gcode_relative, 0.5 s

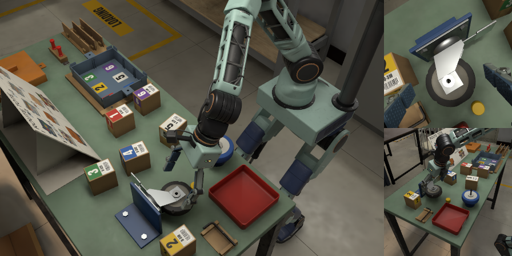R 603 92 119, 41 -11 -91, -25 -97 0, 118. Base. Camera 943 583 1025, -41 -52 -75, -79 61 1

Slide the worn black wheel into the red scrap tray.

G91 G1 X0.3 Y-0.2 Z-46.7
